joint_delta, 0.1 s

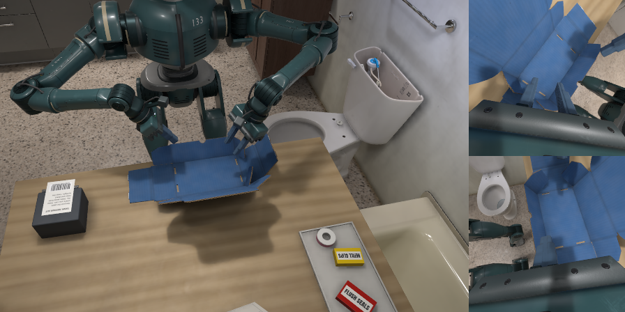R joints 65 52 -66 124 -93 66 -22, 389 -71 120, 10 59 -80, 99 -5 10, 0. L joints 103 41 -103 97 -64 65 -14, 478 99 147, -1 -42 -91, -90 -39 20, 36. Torso joints 353. Base. Camera 1167 -98 924, -63 19 -75, 24 97 4

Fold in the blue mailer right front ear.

R408659530615516378440500 L435444506478455443342500 B500500500
